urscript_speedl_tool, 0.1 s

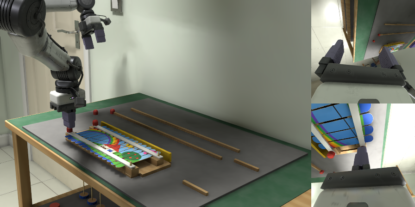R -260 426 1181, 0 100 0, -75 0 -66, 0. L -250 258 1703, 26 92 -31, 58 -40 -71, 94. Base. Camera 492, 0 29 96, 100 -1 0

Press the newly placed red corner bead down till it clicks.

speedl(in_tool([0.000, 0.000, -0.049, 0.00, 0.00, 0.00]), a=5) # right
rq_move(255) # right
speedl(in_tool([0.000, 0.000, 0.000, 0.00, 0.00, 0.00]), a=5) # left
rq_move(0) # left
set_base([0.000, 0.000, 0.00])
